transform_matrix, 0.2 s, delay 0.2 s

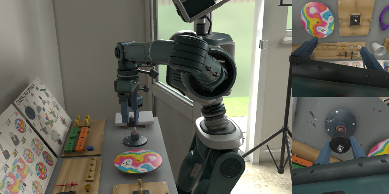R 312 -139 932, 1 0 -100, -69 72 -1, 47. L 318 229 1108, 0 0 -100, 27 96 0, 110. Base. Camera 321 1279 1507, -5 -95 -31, -100 7 -3
right matrix: -0.721 -0.693 0.011 0.312 -0.693 0.721 -0.001 -0.139 -0.007 -0.008 -1.000 0.932; gripper: 0.047
left matrix: -0.964 0.266 0.000 0.318 0.266 0.964 -0.002 0.229 0.000 -0.002 -1.000 1.108; gripper: 0.110
base: 0.000 0.000 0.000

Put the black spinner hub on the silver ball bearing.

right matrix: -0.718 -0.696 0.013 0.309 -0.696 0.718 0.001 -0.137 -0.010 -0.009 -1.000 0.928; gripper: 0.037
